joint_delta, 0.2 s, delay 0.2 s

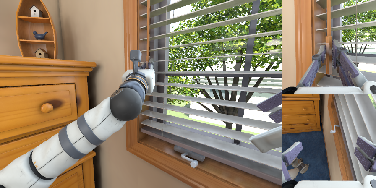R joints 156 73 106 123 116 93 23, 320 -233 1130, 60 32 -73, 58 -81 12, 120. L joints 102 4 125 88 -14 52 64, 594 -76 1245, 86 -32 39, -35 -94 0, 16. Torso joints 398. Camera 143 -9 1219, 98 -10 -17, -10 -100 0

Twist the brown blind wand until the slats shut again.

R499501500499500500499500 L507590498490653275502495
